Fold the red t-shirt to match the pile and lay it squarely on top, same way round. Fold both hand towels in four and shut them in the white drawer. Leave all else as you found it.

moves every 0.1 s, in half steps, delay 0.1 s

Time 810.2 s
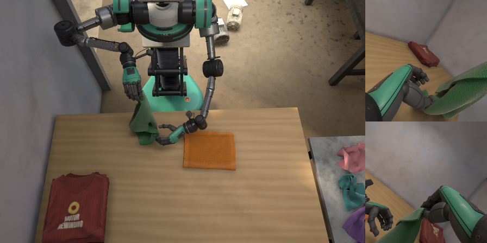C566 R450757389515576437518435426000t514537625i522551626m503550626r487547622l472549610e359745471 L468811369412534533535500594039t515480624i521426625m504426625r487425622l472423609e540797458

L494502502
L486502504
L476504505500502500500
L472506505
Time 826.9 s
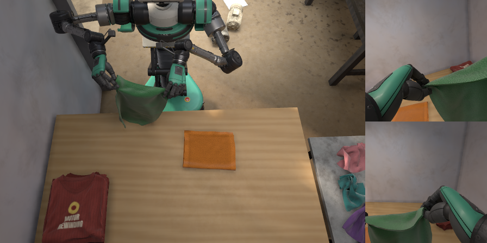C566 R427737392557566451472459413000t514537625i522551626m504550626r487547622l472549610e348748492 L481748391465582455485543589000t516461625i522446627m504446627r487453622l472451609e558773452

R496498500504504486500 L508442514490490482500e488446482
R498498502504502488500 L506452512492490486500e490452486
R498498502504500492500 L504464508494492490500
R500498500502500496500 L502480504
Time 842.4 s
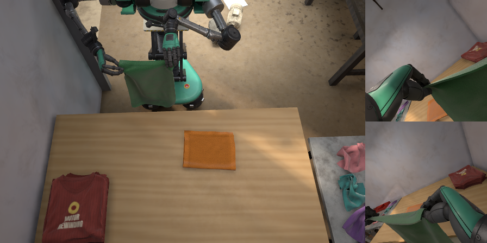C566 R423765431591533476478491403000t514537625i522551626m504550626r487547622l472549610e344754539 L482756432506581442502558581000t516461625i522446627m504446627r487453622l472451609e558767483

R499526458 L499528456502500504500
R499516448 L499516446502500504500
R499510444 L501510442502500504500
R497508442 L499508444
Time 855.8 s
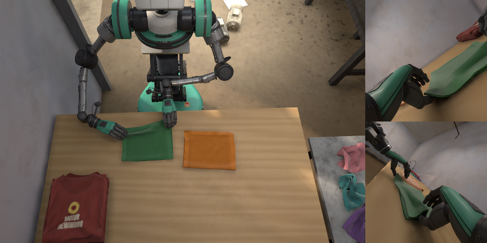C566 R414836378560577477572436473034t514523624i521571625m504571626r488572622l473574610e365796472 L477836392507577436492564576034t514477624i521429625m504429626r487428622l472427609e556807461

R480486506i500501500r500501500 L506488518i500499500e510494500
R482484506t501498500i500501500m500501500r500501500l500501500 L506486516t501502500i500499500r500498500
R484484506i500501500r500501500 L506484516i500499500
R482486506i500501500m500502500r500501500l500502500 L506484514i500499500m500499500l500499500
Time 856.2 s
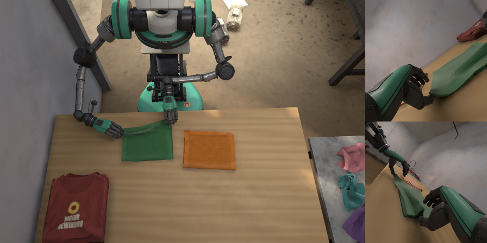C566 R410833379560577477572436473037t515521624i521573625m504573626r488573622l473575610e363795473 L478833396507577436492564576037t515479624i521427625m504427626r487426622l472425609e558806461

R482486506t500499500i500501500r500501500 L506484516t500501500i500499500
R484484506i500501500r500501500 L506484514i500499500l500499500
R486486504 L506486512
R490490504 L504490508
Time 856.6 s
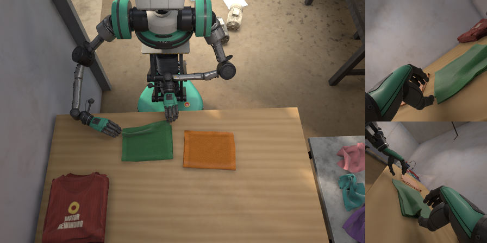C566 R407830380560577477572436473039t515520624i521574625m504574626r488574622l473577610e361793475 L479830398507577436491564576039t515480624i521426625m504426626r487426622l472424609e559806462

L502496506
hold
hold
R500498500
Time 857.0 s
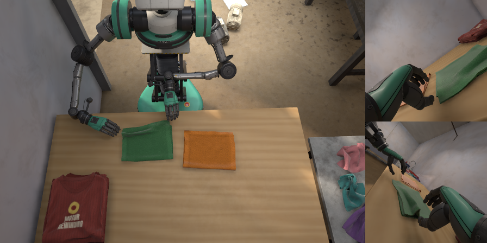C566 R406829380560577477572436473039t515520624i521574625m504574626r488574622l473577610e361793475 L480829399507577436491564576039t515480624i521426625m504426626r487426622l472424609e560806462

hold
R502500498500498500500
R504504494500496500500
R510510488500492498500
R514516484500488498500
R518518480498486498500
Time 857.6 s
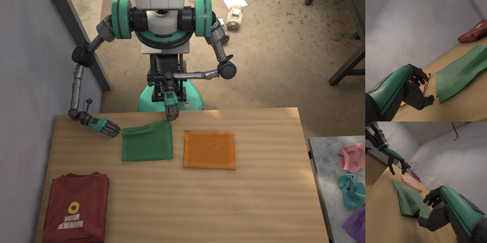C566 R407831379562576480572435475039t515520624i521574625m504574626r488574622l473577610e364794470 L480829399507577436492564576039t515480624i521426625m504426626r487426622l472424609e560806462

R518516478498484498500
R522514480498482498500
R524510483498480498500
R528508489500484498500
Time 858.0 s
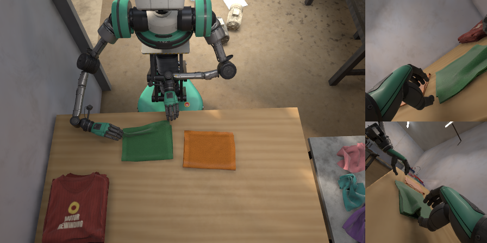C566 R411834375565575486573433485039t515520624i521574625m504574626r488574622l473577610e373795459 L480829399507577436492564576039t515480624i521426625m504426626r487426622l472424609e560806462

R530504491500492500500
R532502495
R532500497
R530498501
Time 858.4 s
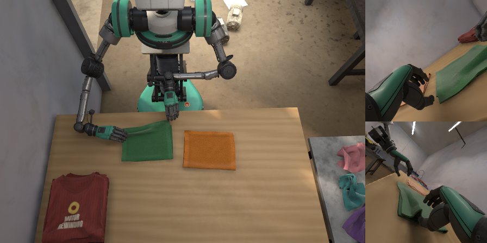C566 R418835373566574490574433489039t515520624i521574625m504574626r488574622l473577610e377795456 L480829399507577436491564576039t515480624i521426625m504426626r487426622l472424609e560806462

R524498501e496502502
R514498500
R506500500
hold
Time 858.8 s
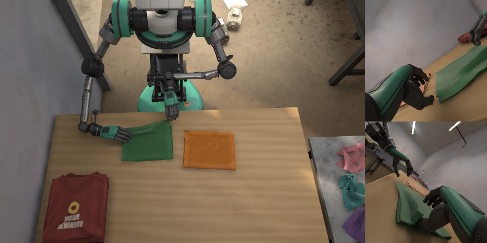C566 R422835373566574490574433489039t515520624i521574625m504574626r488574622l473577610e376795457 L480829399507577436491564576039t515480624i521426625m504426626r487426622l472424609e560806462

hold
R500498502
R500498504
R500498508
R500498512
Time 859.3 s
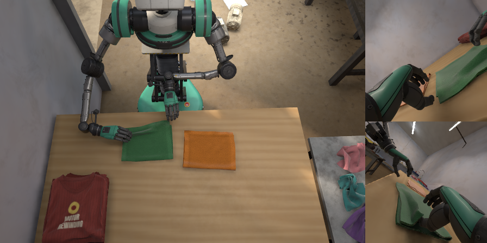C566 R422835374566574489574433489039t515520624i521574625m504574626r488574622l473577610e376796458 L480829399507577436491564576039t515480624i521426625m504426626r487426622l472424609e560806462

R500496514
R500496512
R500498510
R500498508
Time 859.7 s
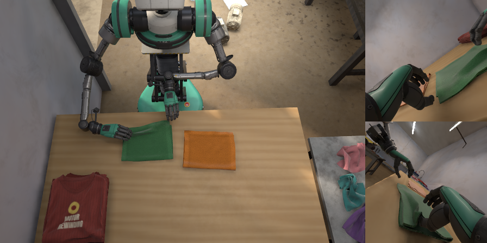C566 R422834376566574489574433489039t515520624i521574625m504574626r488574622l473577610e374796460 L480829399507577436491564576039t515480624i521426625m504426626r487426622l472424609e560806462

hold
hold
hold
hold
R502500498502500498500t500502500i500499500m500499500r500495500l500496500
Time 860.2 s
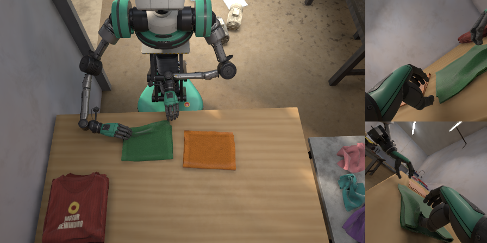C566 R422834377566574489574433489039t515520624i521574625m504574626r488574622l473577610e373796461 L480829399507577436491564576039t515480624i521426625m504426626r487426622l472424609e560806462

Rt500506499i500496499m500497499r500494500l500493500
R502500498t500505500i500495500m500494500r500496500l500498500
R500500498t500504500i500496500r500495500l500496500
R502502498t500503500i500496500m500495500r500496500l500495500
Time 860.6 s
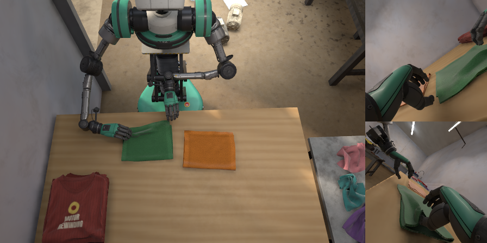C566 R422834376567574490573433488029t515525624i521569625m504569626r488568622l473572610e374796460 L480829399507577436491564576039t515480624i521426625m504426626r487426622l472424609e560806462

Rt500503500i500495500m500495500
Rt500503500
Rt500503500i500499500m500499500r500496500l500496499
Rt500501500i500498500m500497500r500497500
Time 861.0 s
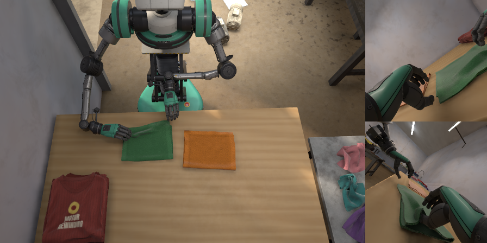C566 R422835376567574490573433488021t515529624i521565625m504564626r488564622l472566609e374797460 L480829399507577436491564576039t515480624i521426625m504426626r487426622l472424609e560806462

R498500500t500504500i500496500m500497500r500497500l500498500
Rt500502500i500499500m500499500r500496500l500497500
Rt500508498i500497499m500498499r500495500l500496500
Rt500499500i501500500m500499500r500500499l500499500
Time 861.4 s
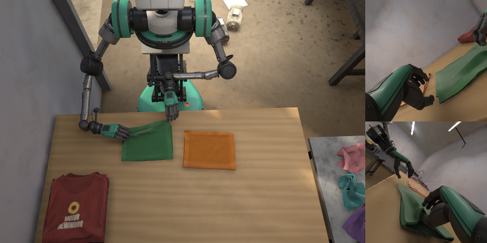C566 R422835376567574490573433488015t515533624i521562625m504562625r488559622l472561609e374796460 L480829399507577436491564576039t515480624i521426625m504426626r487426622l472424609e560806462

Rt500503499i500497499m500498499r500497500l500497500
Rt501507498i500495499m500497499r500498500
Rt500499501i500500501m501500500r500503500l500503500
Rt499500502i500499501m500498501r500501500l500501500
